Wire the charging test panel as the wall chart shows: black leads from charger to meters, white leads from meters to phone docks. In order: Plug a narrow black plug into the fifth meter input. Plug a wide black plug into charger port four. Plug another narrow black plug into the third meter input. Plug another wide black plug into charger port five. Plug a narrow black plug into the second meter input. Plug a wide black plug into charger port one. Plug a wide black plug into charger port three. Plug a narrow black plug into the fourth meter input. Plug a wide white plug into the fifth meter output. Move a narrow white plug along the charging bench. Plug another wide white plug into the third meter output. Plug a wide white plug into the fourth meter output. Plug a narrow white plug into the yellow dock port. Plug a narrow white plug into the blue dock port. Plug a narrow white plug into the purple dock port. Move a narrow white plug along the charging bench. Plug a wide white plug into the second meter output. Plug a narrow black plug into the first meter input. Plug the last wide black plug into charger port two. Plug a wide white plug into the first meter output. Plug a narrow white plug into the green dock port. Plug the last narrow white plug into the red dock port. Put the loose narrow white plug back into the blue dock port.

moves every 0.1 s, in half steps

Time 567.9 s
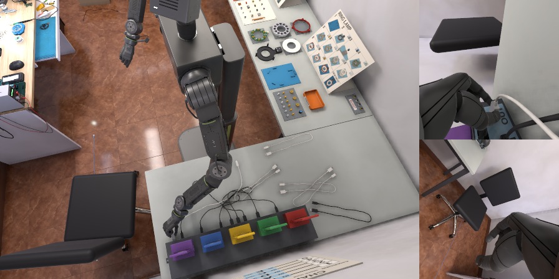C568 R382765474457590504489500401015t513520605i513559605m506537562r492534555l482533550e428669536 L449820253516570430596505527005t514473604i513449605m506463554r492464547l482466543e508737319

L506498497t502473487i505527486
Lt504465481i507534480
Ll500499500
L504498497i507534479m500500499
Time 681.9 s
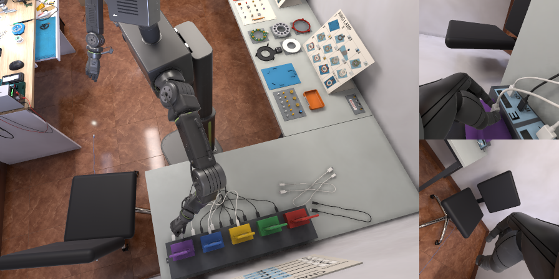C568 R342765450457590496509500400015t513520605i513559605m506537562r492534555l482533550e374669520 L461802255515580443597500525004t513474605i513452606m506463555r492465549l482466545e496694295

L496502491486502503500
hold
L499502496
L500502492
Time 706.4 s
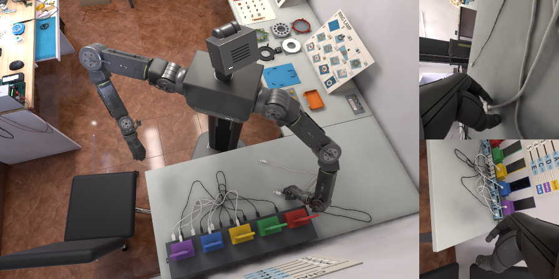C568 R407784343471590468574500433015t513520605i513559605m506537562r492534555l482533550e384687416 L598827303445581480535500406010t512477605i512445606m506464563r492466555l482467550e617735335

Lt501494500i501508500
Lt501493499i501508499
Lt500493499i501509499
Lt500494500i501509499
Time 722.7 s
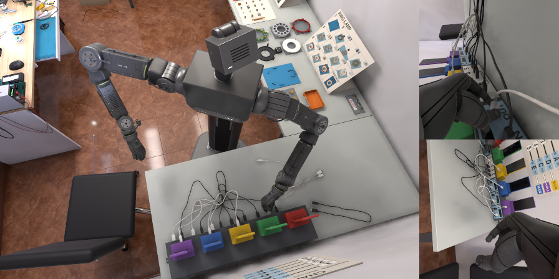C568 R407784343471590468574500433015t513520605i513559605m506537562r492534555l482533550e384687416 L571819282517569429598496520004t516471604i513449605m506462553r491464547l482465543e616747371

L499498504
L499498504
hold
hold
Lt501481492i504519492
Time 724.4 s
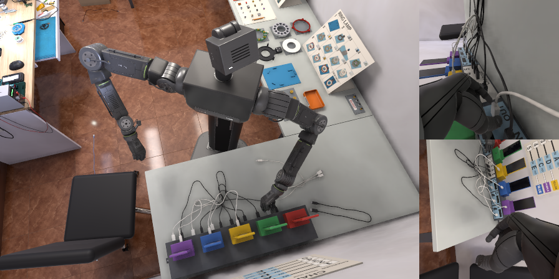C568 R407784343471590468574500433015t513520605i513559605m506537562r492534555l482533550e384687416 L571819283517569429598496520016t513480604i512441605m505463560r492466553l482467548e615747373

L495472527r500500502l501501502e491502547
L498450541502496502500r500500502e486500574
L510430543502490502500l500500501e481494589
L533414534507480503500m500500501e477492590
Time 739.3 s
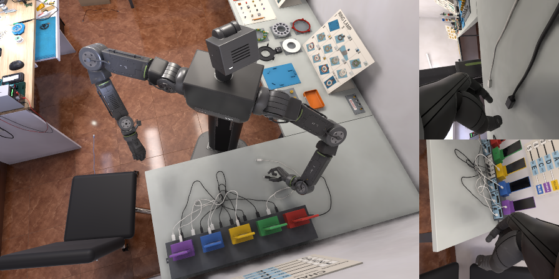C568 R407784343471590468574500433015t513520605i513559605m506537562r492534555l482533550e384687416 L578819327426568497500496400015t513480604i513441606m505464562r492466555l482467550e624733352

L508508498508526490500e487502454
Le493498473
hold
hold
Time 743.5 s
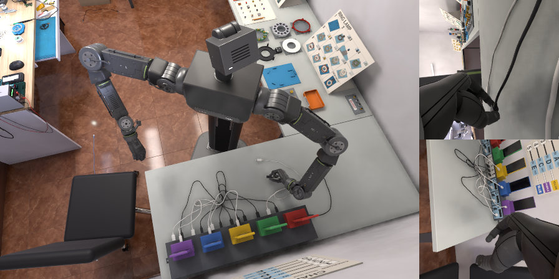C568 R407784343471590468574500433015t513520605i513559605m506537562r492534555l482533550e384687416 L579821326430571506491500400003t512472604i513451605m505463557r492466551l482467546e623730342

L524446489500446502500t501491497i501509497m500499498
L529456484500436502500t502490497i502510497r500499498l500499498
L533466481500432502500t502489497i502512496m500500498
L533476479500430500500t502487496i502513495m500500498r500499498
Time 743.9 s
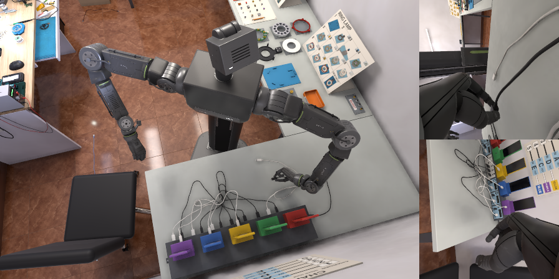C568 R407784343471590468574500433015t513520605i513559605m506537562r492534555l482533550e384687416 L585812323432571479531500405003t513472604i514451606m505462555r492465549l482466544e629718344

L529484480500430500500m500500498l500499499
L527490481500430500500l500499499
L527494482498430500500r499499499
L527496482498430500500
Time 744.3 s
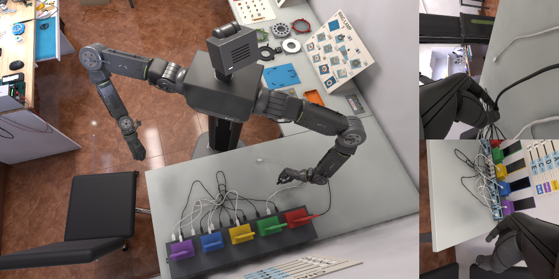C568 R407784343471590468574500433015t513520605i513559605m506537562r492534555l482533550e384687416 L590811318447571453566500425003t513472604i513452605m505462553r491464548l482465543e631709344

L527500481498430500500
L525500481500430500500
L523502481500430500500
L522502479500430500500
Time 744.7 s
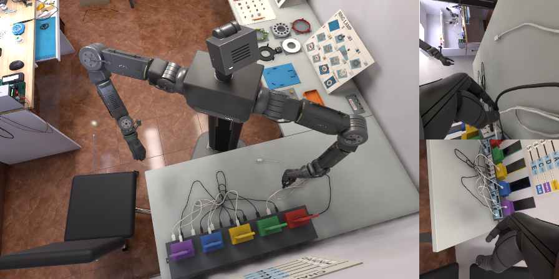C568 R407784343471590468574500433015t513520605i513559605m506537562r492534555l482533550e384687416 L594811314470571436591500458003t513472604i513452605m505462553r491464547l482465543e631706344

L530504474500430500500
L536508466500430500500
L537514462500434500500
L533518459498438500500
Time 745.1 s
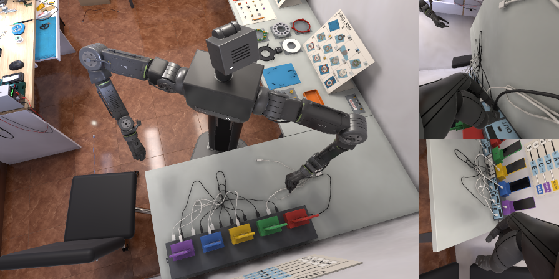C568 R407784343471590468574500433015t513520605i513559605m506537562r492534555l482533550e384687416 L601813308497571430600500496003t513472604i513452605m505462553r491464547l482465543e632706345

L526524454498450500500
L521528449498460500500
L516530446500468500500e495542517
L512528449500474500500
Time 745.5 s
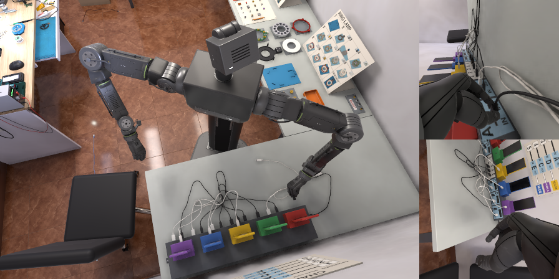C568 R407784343471590468574500433015t513520605i513559605m506537562r492534555l482533550e384687416 L605817301512571430598500518003t513472604i513452605m505462553r491464547l482465543e632712349

L508518466
L505508483
Lt501488496i502510496
Lt501492498i501506498
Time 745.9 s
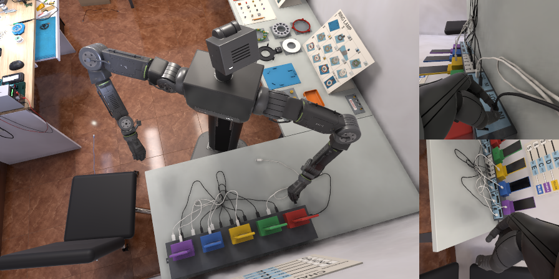C568 R407784343471590468574500433015t513520605i513559605m506537562r492534555l482533550e384687416 L606819296517571432597500524003t513472604i513451605m505462553r491464547l482465543e631716350

Lt501494498i501505498m500500501r500500501
L498500500498498498500l501501501
L497502496496496499500i501506498m500500502r500501501
L494502491494494499500r500501501
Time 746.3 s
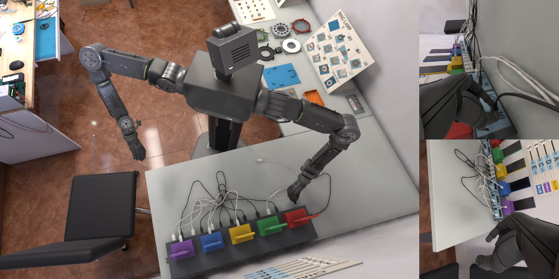C568 R407784343471590468574500433015t513520605i513559605m506537562r492534555l482533550e384687416 L606819296518570431597500526003t513472604i514451605m505462554r491465549l482466544e631716350

L495502487
L495502487496496501500
L498504488
L498502488
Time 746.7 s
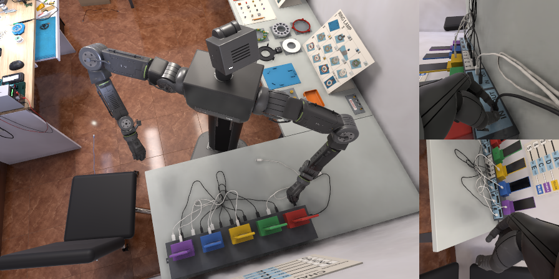C568 R407784343471590468574500433015t513520605i513559605m506537562r492534555l482533550e384687416 L605820293520569430596501528003t513472604i514451605m505462555r491465549l482466544e630718351

L498500490
hold
L501500496t500492498i501508498l500500501
Lt499491498i501509498
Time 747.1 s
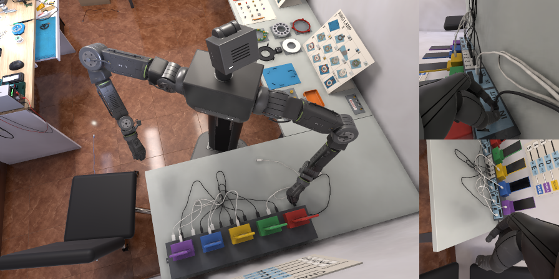C568 R407784343471590468574500433015t513520605i513559605m506537562r492534555l482533550e384687416 L605820293520568430596501528003t514472604i514451605m505462555r491465549l482466545e630719351

Lt499490497i501510497m500500499r500499499l500499499
Lt499489497i501512496m500500498
Lt499488496i502513495r500499498
Lt500483494i503516493
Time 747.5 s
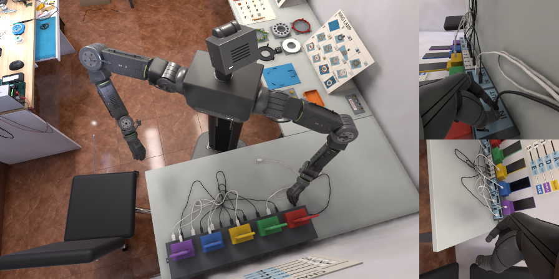C568 R407784343471590468574500433015t513520605i513559605m506537562r492534555l482533550e384687416 L605820293520569430596501528003t514472604i513451606m506462554r491464548l482465543e630719351

L504498497t502474488i505526487
L504496499t503467483i507531482
L506496497i507531481
hold
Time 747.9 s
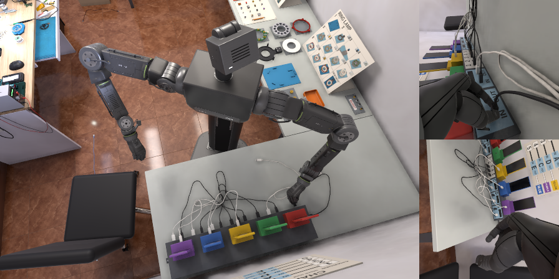C568 R407784343471590468574500433015t513520605i513559605m506537562r492534555l482533550e384687416 L605820293520569430596501528001t513471604i513452605m506462553r491464547l482465543e630719351

L503498495500502498500
L503500493
L504500491502502498500
L506500489502502498500
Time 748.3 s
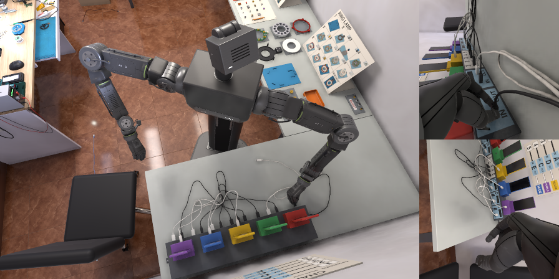C568 R407784343471590468574500433015t513520605i513559605m506537562r492534555l482533550e384687416 L606820292519569430596500527001t513471604i513452605m506462553r491464547l482465543e630718351

L506500487501504496500
L507500484
L509500482499504496500
L509498482499504496500
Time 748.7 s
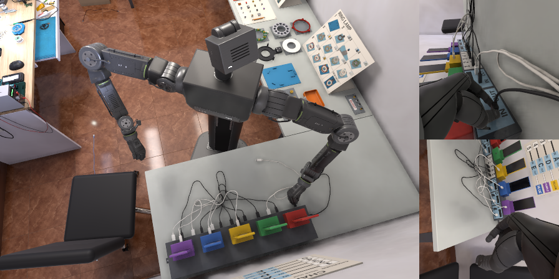C568 R407784344472590468574499433015t513520605i513559605m506537562r492534555l482533550e384687416 L606820292519569430597498524001t514470604i513452605m506462553r491464547l482465543e630718350

L510498480501504494500
L508500480
L509500482
hold
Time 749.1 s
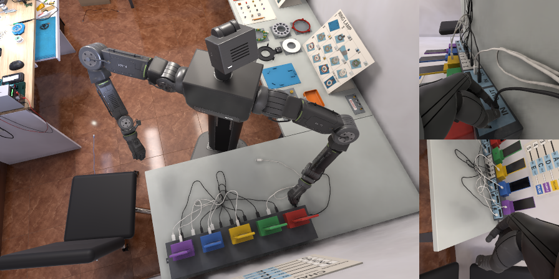C568 R407784344472590468574499433015t513520605i513559605m506537562r492534555l482533550e384687416 L606819291519569430597495523001t515470604i513451605m506462553r491464547l482465543e630718349

hold
Lt500470484i507532480
hold
L508500486
L504500491t502469483
L502500498
L500500502
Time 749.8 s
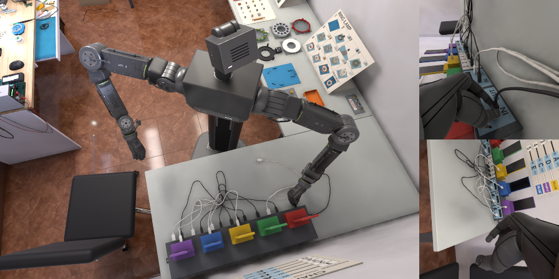C568 R407784344471590468574499433015t513520605i513559605m506537562r492534555l482533550e384687416 L606819291520569430597495523001t515470604i514451605m506462553r491464547l482465543e630718349

L497500507
L497500507
hold
L499498504t502475489i505526487m500500499l500500499
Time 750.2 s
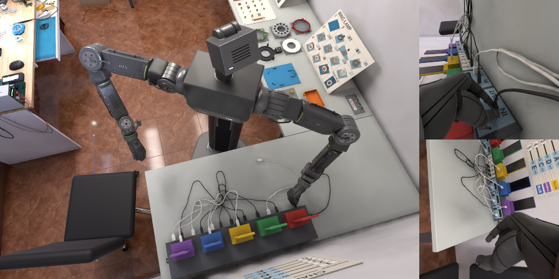C568 R407784343471590468574500433015t513520605i513559605m506537562r492534555l482533550e384687416 L606820291520569430597495523001t514470604i513451605m506462553r491464547l482465543e630717350

Lt501483494i503518493r500499499
hold
Lt501486495i502515494
Lt500495498i498506497r500501500
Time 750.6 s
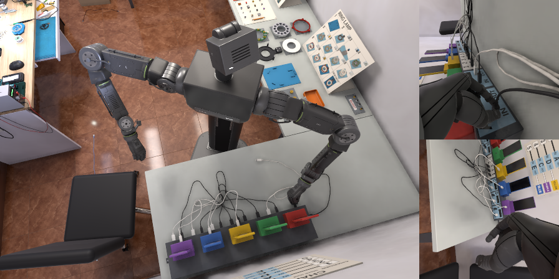C568 R407784343471590468574500433015t513520605i513559605m506537562r492534555l482533550e384687416 L606819291520569430597495523002t515471605i516451606m506462552r491463547l481465542e630717350

Lt499500500i497500500
Lt499501500i498499500
Lt500501500i499498500
Lt500501499i499498499
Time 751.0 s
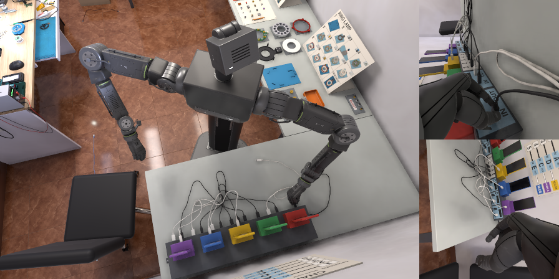C568 R407784343471590468574500433015t513520605i513559605m506537562r492534555l482533550e384687416 L606819292520569430597495523006t514474605i514449606m506462552r491464547l481465542e630717350

Lt500504499i499495499m500500502r500500501l500500501
Lt499507500i499492500m500501506r500502503l501501504
Lm500501504r500501505
Lm500500506r500501503l501502505
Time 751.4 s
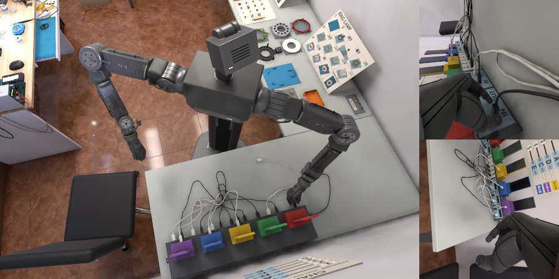C568 R407784343471590468574500433015t513520605i513559605m506537562r492534555l482533550e384687416 L606819292520569430597495523015t513480604i513441606m506463557r492466550l482466546e630717350

Li500499500m500500504r500500502l500500503
Lm500500504r500500502
Lm500500503l500500501
Lr500500502l501501502
L499496504r500500502
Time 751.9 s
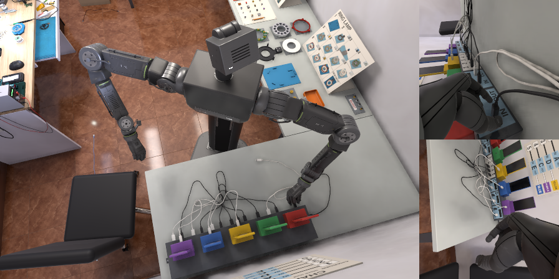C568 R407784343471590468574500433015t513520605i513559605m506537562r492534555l482533550e384687416 L606819292520569430597495523016t513481605i513441606m506463562r492466553l482467549e630717350

L496480519
L492460534r500500502
L495436538504492501500
L499420529511482504500
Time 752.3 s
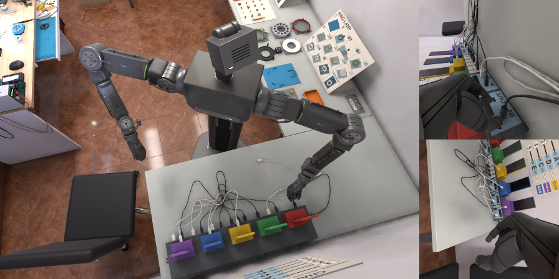C568 R407784343471590468574500433015t513520605i513559605m506537562r492534555l482533550e384687416 L605812297521570431597495525016t513481605i513441606m506463562r492466555l482467550e631710347

L512406508520464506500
L524398489524450510500
L536404477527442515500
L540416474528438517500
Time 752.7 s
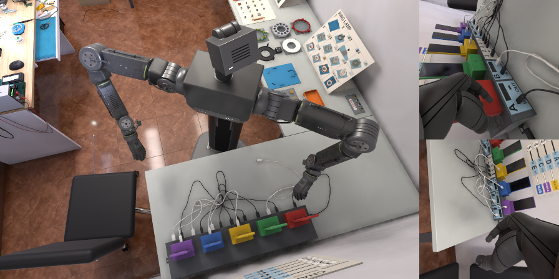C568 R407784343471590468574500433015t513520605i513559605m506537562r492534555l482533550e384687416 L609797296533580450587496550016t513481605i513441606m506463562r492466555l482467550e626688331

L540440476527438521500
L537458481525438524500
L534476485523438526500
L534484485519438527500
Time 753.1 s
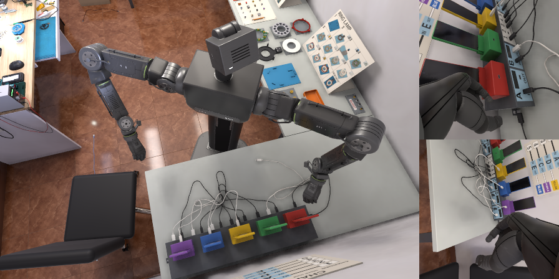C568 R407784343471590468574500433015t513520605i513559605m506537562r492534555l482533550e384687416 L616790293534591476563497577016t513481605i513441606m506463562r492466555l482467550e621676326

L536492485518438527500
L538498484514438530500
L538506484512438530500
L537514483508440533500
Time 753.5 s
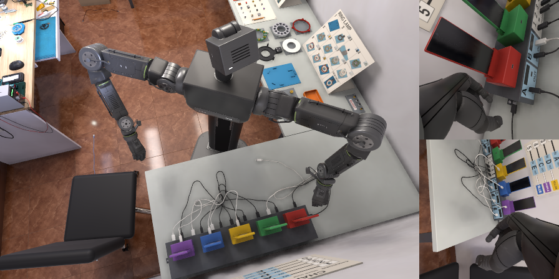C568 R407784343471590468574500433015t513520605i513559605m506537562r492534555l482533550e384687416 L621790291523597495531498595016t513481605i513441606m506463562r492466555l482467550e621674328

L544536473506442531500
L554558461504444532500
L556584450501448528500
L555598447499452525500
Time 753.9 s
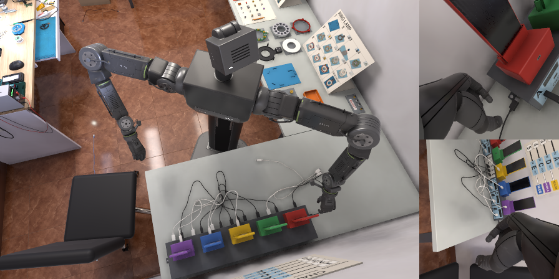C568 R407784343471590468574500433015t513520605i513559605m506537562r492534555l482533550e384687416 L628799285507600502503498600016t513481605i513441606m506463562r492466555l482467550e627685333

L545596457496458521500
L533584473495464517500
L518572488493468516500
L507562495494474511500
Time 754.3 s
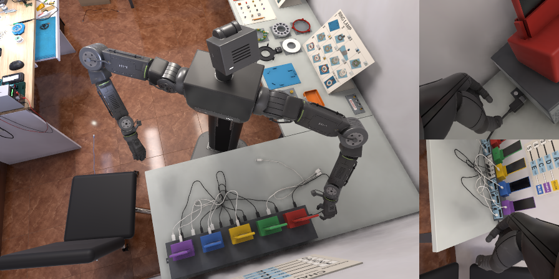C568 R407784343471590468574500433015t513520605i513559605m506537562r492534555l482533550e384687416 L634815279493600500478499598016t513481605i513441606m506463562r492466555l482467550e631708343

L500544498495482507500
hold
hold
hold
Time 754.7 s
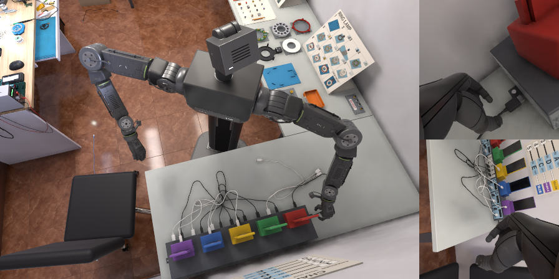C568 R407784343471590468574500433015t513520605i513559605m506537562r492534555l482533550e384687416 L634820278491600498473499596016t513481605i513441606m506463562r492466555l482467550e629716344

hold
L483502497e497500486
L468508494498498502500e495502483
L466518492e490512482
L476528494e488526490
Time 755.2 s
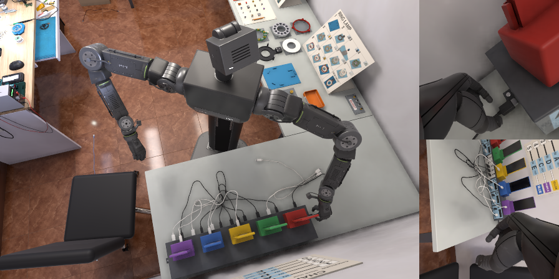C568 R407784343471590468574500433015t513520605i513559605m506537562r492534555l482533550e384687416 L630821277490599497472500596016t513481605i513441606m506463562r492466555l482467550e629716342

L489536498e486534492
L496536501
L500524502
L500510502
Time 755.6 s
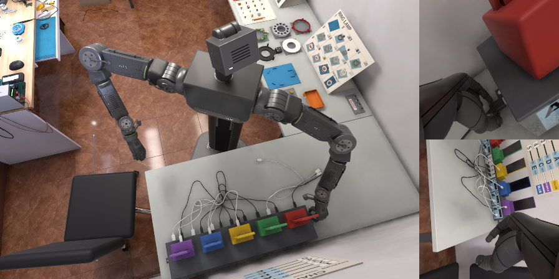C568 R407784343471590468574500433015t513520605i513559605m506537562r492534555l482533550e384687416 L629827277490599497472500596016t513481605i513441606m506463562r492466555l482467550e627722341

hold
hold
L500500502t500495500i500506500
L500498502
L500498502i500507500
